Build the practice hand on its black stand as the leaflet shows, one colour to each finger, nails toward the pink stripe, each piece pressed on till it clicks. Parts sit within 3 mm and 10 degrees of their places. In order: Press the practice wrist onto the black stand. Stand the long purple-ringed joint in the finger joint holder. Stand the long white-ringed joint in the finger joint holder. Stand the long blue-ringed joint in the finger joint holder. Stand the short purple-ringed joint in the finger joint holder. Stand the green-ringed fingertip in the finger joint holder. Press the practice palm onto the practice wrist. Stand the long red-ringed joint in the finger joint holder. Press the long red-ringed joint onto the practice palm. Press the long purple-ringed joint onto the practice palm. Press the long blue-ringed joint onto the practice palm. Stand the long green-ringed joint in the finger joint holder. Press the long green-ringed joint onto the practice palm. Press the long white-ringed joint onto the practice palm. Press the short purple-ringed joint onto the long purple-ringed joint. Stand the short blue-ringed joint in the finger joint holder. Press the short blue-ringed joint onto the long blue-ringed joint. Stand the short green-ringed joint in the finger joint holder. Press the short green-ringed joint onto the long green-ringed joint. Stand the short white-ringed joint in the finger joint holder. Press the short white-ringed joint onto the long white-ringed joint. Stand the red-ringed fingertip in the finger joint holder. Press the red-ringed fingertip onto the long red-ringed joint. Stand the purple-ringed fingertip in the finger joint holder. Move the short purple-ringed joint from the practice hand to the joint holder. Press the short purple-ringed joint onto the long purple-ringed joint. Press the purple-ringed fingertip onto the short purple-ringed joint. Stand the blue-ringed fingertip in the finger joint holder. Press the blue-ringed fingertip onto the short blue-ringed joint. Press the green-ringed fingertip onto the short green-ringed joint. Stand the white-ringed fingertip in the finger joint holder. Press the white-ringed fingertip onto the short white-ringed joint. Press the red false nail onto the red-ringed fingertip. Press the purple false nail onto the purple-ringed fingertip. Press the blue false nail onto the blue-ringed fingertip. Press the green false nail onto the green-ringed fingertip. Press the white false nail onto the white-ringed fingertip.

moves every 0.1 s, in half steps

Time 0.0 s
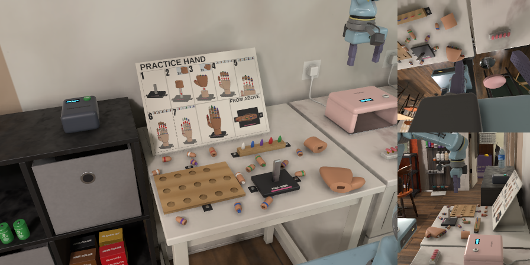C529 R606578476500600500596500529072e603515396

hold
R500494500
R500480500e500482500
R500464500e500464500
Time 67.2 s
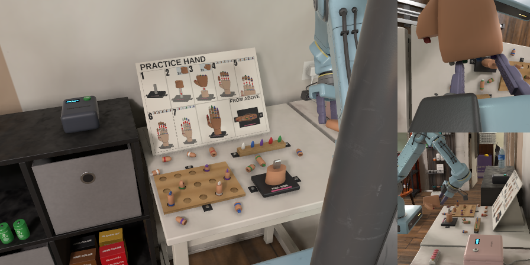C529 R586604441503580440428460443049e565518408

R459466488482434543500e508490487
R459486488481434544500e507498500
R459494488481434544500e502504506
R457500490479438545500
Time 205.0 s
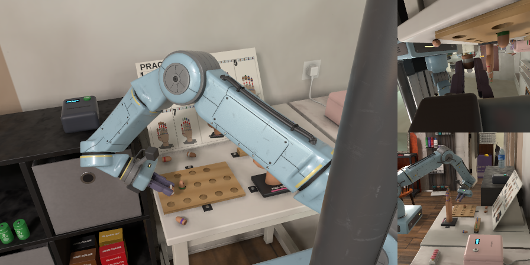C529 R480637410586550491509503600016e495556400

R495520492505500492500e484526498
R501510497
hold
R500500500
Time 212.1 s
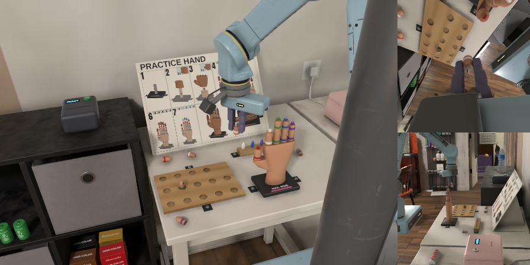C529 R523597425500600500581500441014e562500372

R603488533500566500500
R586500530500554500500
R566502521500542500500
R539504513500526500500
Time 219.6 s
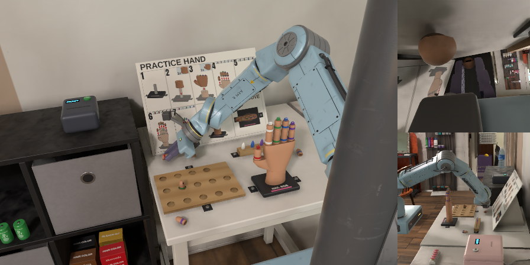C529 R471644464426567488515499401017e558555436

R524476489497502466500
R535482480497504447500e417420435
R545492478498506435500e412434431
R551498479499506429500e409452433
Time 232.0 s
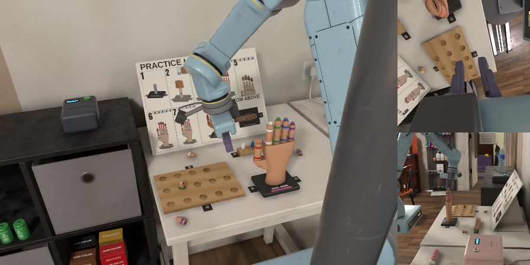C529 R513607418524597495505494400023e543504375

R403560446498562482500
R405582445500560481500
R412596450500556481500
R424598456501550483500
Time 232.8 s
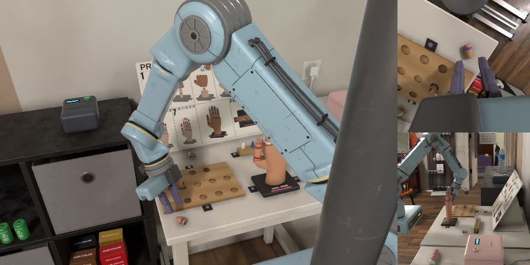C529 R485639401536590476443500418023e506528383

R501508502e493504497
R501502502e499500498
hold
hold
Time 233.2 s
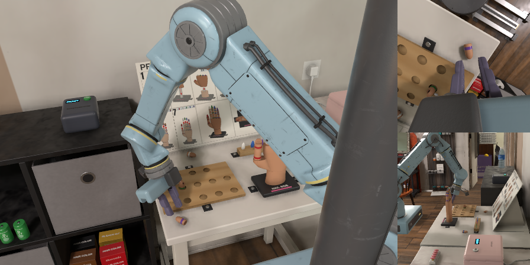C529 R485640401535590476444500417023e505528383

R503506498501502502500
R507512496501504502500e493502493
R512524492e482510488
R512532490e477516486
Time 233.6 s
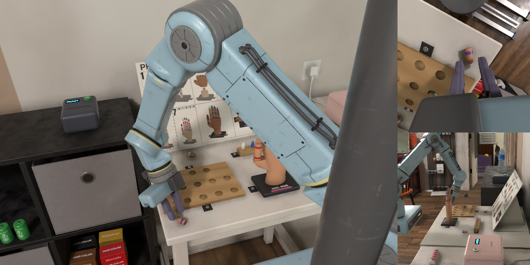C529 R487644400534591476442500418023e504529381

R509528492e479514490
R506516494500500500486e486508493
R503508498e492504495
Re499502498
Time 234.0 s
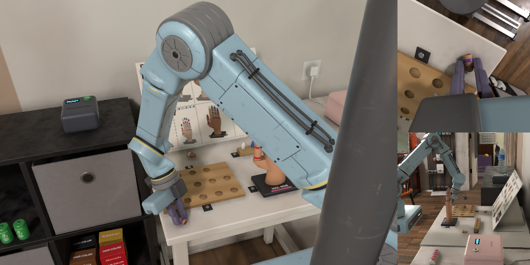C529 R488647399534591476442500418015e500531380

hold
hold
hold
R500498500500500500490
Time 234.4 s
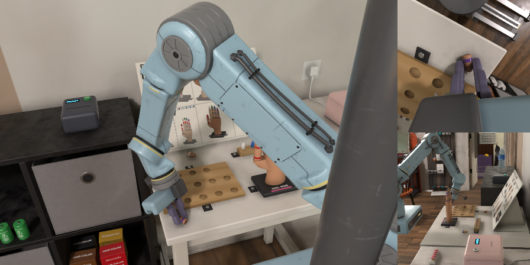C529 R488647399534591476442500418014e500532380

R500490500
R500478500498496501500
R498468501494482502500
R498468504488466500500
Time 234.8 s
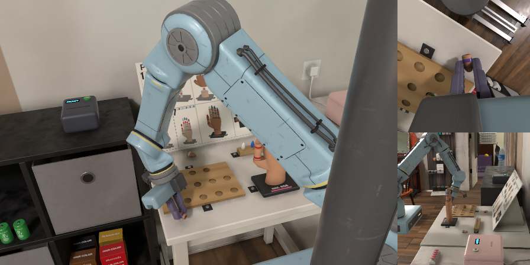C529 R488642399536590476450497413014e502529379

R496480505481450500500
R494494506474438500500
R494500509471434500500
R495500508469432501500
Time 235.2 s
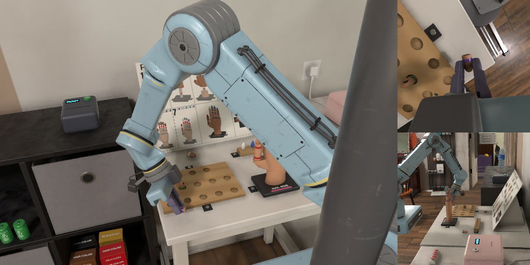C529 R487640401546586478495478403014e503530382

R494500506467432500500
R493500507464432500500
R494500509461432499500
R495500508460434497500
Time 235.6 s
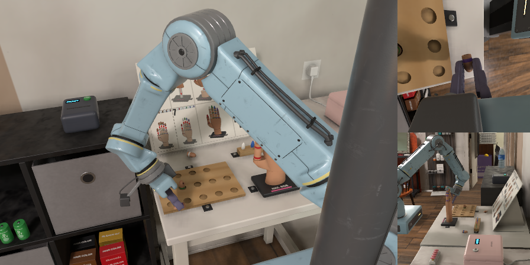C529 R485640402556580481541453422014e502535387

R494502506457436497500
R493502507456438498500
R493500507453440497500
R495500508452440496500
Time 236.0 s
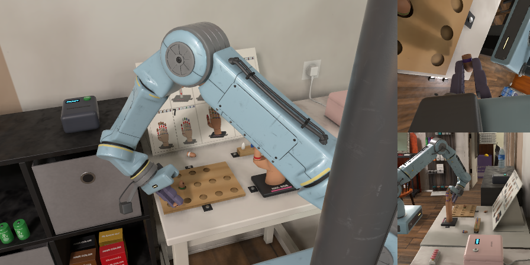C529 R484640404566573483567432469014e500540391

R494502506449442495500e492532524
R494502506447444496500
R494500509447446496500
R494500506445446496500
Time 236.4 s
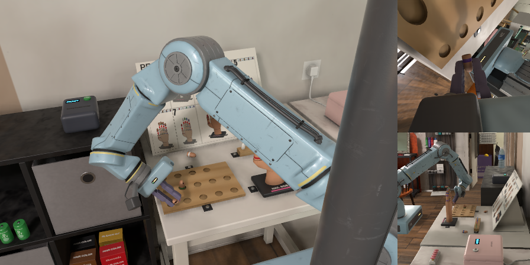C529 R483640406575564486566429526014e498547396

R494500506443448494500
R494500509441450493500
R494502506438452493500
R494502506438454493500
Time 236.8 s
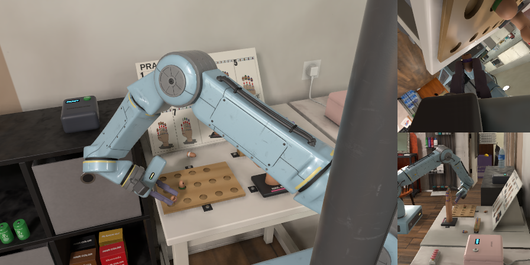C529 R481641407583554488543451576014e495554398

R494500506438456493500
R494500506438458493500
R494500506443464494500
R496500505451472494500
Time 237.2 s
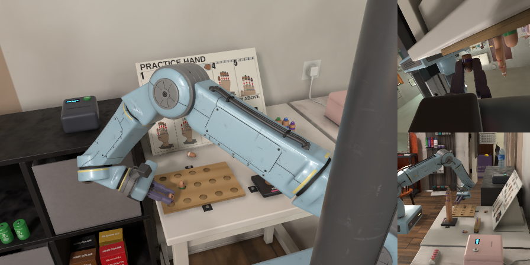C529 R480640409589545491516488598014e491560398

R498500504468482495500
R499500503484492498500
R498500501494496499500
R500500500
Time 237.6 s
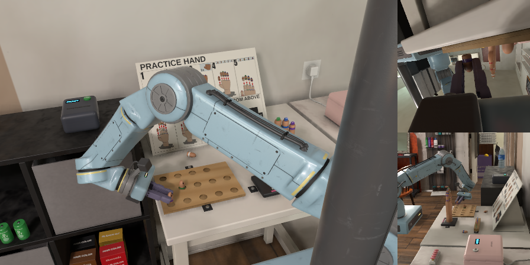C529 R480640409590542492509499600014e490562397

R500500500500500500500
hold
R500500500
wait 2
R499500498
hold
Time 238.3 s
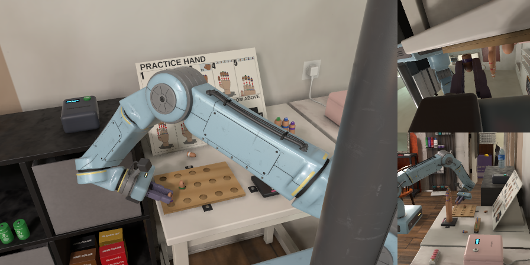C529 R480640409590543492509499600014e490562397

hold
hold
R501502502
R501506502501500497500
R501512502
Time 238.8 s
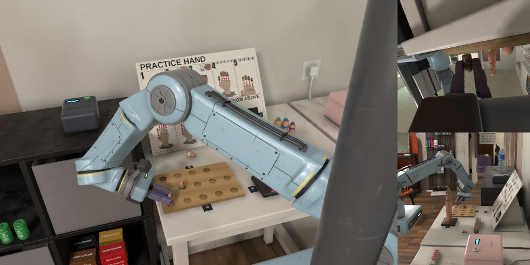C529 R480641409591541492509499600014e490562397

R500516500
R501514502
R500510500
hold
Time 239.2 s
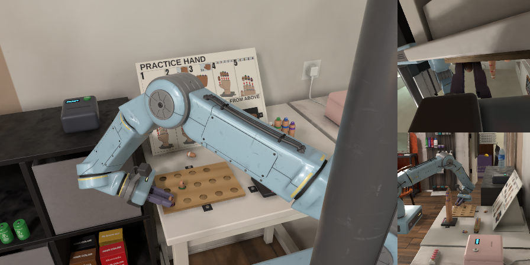C529 R480644409591541492509499600014e489565397

R500502500
hold
hold
R500500500500500500510
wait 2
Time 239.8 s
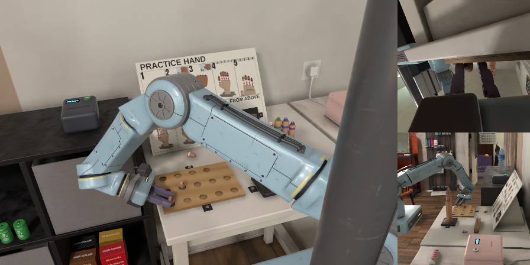C529 R480644409591541492509499600021e489565397

hold
hold
R501500497
R498498494
R493490497501500502500e504494502
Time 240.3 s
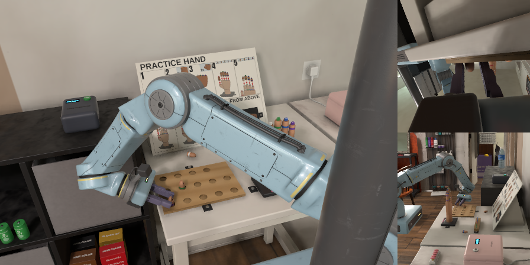C529 R480644409591541492509499600024e489565397

R490484499505502504500
R489482502518510512500
R491486501530516524500
R495490503539524534500e534436501
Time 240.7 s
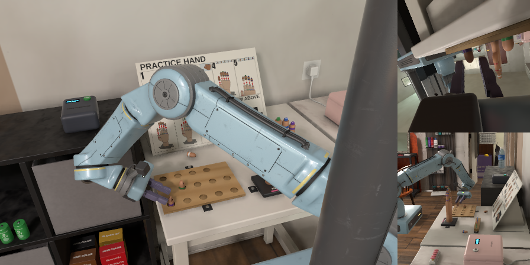C529 R478641409585551492516488598024e493559399

R498494501545530540500e539428498
R498496501547538543500
R501498504545544547500
R499498503543550548500
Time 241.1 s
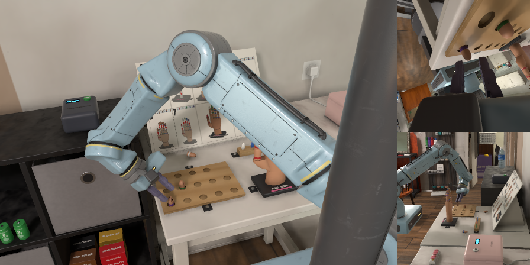C529 R477640409566575493544468584024e503543399

R499496503539554549500
R498498504534558552500
R499498503527560552500
R498496501521558551500
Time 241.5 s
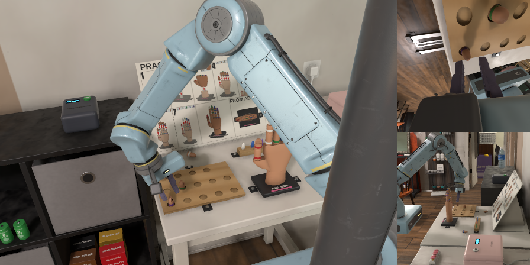C529 R477640409527596497588477542024e516529398

R498496504515552545500
R499498503507538533500
R499498503503522519500
R498500501501510509500
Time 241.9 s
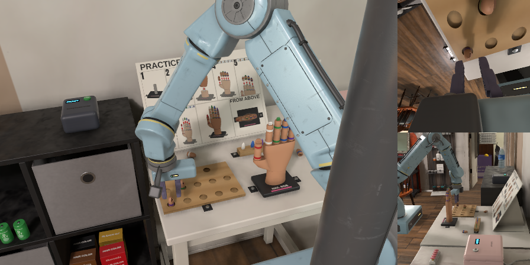C529 R477639410501600500599499513024e524522396

hold
R500500500
hold
hold
R500502500500502500500
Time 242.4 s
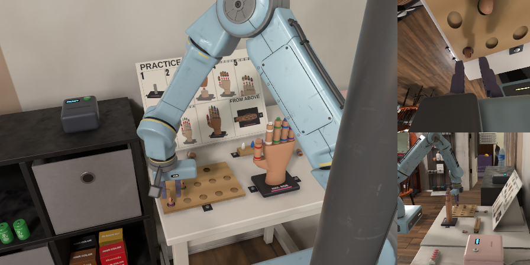C529 R477639410500600500599500512024e524522396

R502508503500504500500
R502518503
R501528504500502500500
R501528502
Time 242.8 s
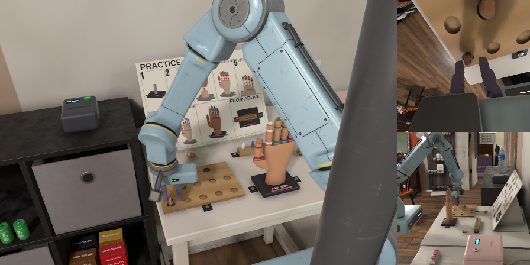C529 R478642410500600500600500510024e522524397

R501520502500500500484
R500508500
hold
R500502500
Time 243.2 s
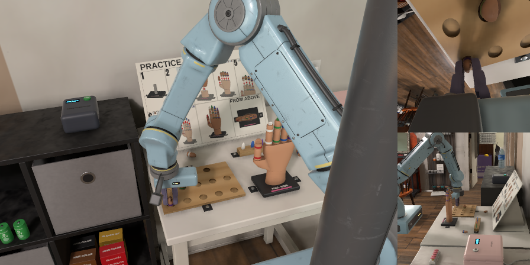C529 R478645411500600500600500510013e521526398

hold
hold
hold
R500496500
R500490500
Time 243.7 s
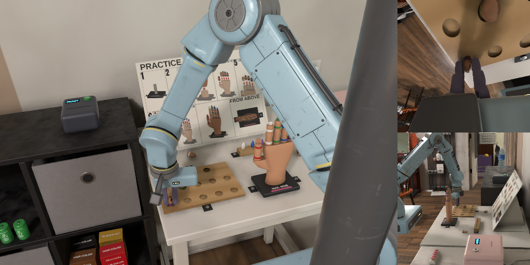C529 R478645411500600500600500510012e521525397

R503468501500502500500
R508442502500504500500
R530416509500512500500
R556402516500522500500
